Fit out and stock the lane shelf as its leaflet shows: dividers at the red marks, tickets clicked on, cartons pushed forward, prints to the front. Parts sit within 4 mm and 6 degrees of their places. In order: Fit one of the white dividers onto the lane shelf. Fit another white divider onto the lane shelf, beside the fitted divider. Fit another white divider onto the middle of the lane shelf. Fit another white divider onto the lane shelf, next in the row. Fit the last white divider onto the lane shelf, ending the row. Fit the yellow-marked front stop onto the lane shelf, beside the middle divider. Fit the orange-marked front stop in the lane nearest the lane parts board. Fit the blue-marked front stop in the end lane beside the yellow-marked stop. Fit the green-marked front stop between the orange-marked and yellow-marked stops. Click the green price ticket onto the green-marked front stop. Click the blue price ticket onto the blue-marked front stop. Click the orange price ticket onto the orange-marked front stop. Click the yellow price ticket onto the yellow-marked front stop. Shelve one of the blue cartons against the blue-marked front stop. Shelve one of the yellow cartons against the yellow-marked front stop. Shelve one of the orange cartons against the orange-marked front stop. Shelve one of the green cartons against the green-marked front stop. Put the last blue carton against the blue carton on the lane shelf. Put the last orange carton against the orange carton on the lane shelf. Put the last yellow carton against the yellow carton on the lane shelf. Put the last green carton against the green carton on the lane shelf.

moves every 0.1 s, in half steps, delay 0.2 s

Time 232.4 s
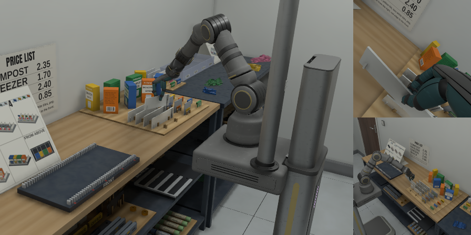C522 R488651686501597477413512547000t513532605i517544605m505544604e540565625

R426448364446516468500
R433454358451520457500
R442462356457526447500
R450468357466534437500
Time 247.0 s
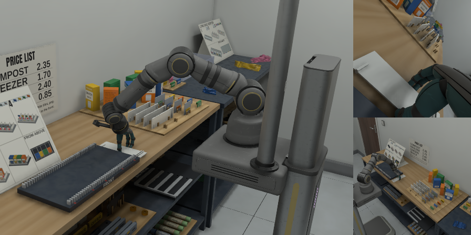C522 R463689633499600502546499589046t512508605i518566605m503567605e512590600

Rt500498500i500501500m500502500
Rt500498500i500502500m500503500
Rt500497500i500503500m500503500
Rt500495500i500504500m500504500
Rt500495500i500503500
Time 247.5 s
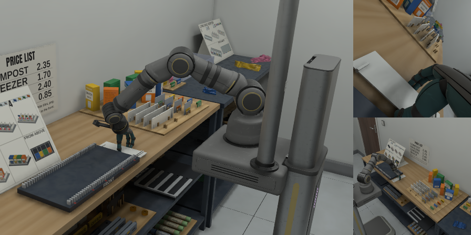C522 R463689633499600502546499589050t512506605i518569606m503570605e512590600

Rt500494500i500501500
hold
R502496501
R502486501t501499500i500502500m500502501
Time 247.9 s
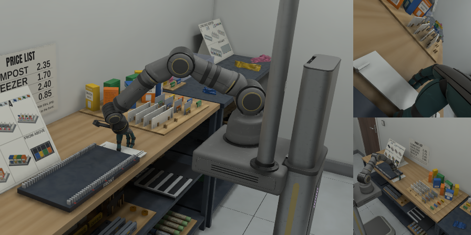C522 R462689633499600502546499589057t512502605i518571606m503572605e512590600

R502474501t501501500i500501500m500501500
R502466501t501507501i499497500m500498500
R500462500t500501500i500501500m500500499
R499460502i500501500
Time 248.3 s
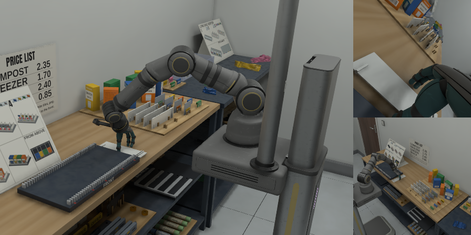C522 R463686633499600502546499589057t513502605i518572606m503573605e513588600

R499468502t500503500i500499500m500499500
R501478503t500500499i500501500m500501501
Ri500500499m500500501
Rt500500499i500502500m500501500
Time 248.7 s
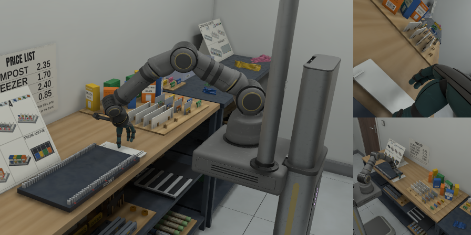C522 R463681633499600502546499589055t513505605i518571606m503572605e514585600

Rt500501500
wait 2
R502498505494500504500t500507500i500495500m500494500
R502496512486498507500t500512500i500490500m500489500
R504494521474498510500t500512500i500490500m500488500
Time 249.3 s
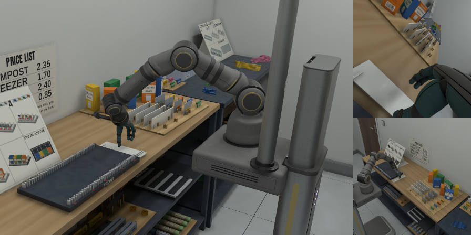C522 R463680633499600502546499589056t513505604i518573606m503573605e514585600

R506494531463498515500t500511500i500489500m500488500
R508494536457498519500t500510500i500488500
R508496538456498520500t500508500i500493500m500495500
R505496533462498518500t500503500i500495500m500496500
